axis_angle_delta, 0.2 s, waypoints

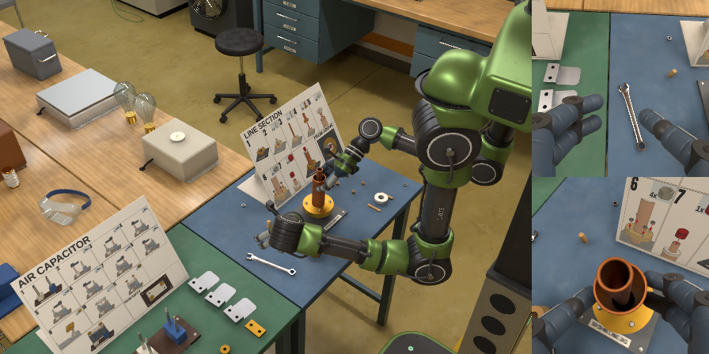R 526 7 1035, 55 30 -78, 50 -87 1, 41, tips 0 -30 145, 12 30 147, -12 28 147. L 472 320 1083, 64 -6 -77, -9 -100 0, 34, tips 0 27 145, 12 -25 147, -12 -25 146. Base. Camera -233 1057 2200, 52 -54 -66, -74 -67 -4

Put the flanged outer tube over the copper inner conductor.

right position: 0.0 0.0 0.0; gripper: 6.0; thumb: 0.0 -1.1 0.1; index: 0.0 1.0 0.0; middle: 0.0 1.1 0.0
left position: 0.0 0.0 0.0; gripper: 3.5; thumb: 0.0 0.1 0.0; index: 0.0 -0.1 -0.1; middle: 0.0 0.0 0.0
base: 0.0 0.0 0.0
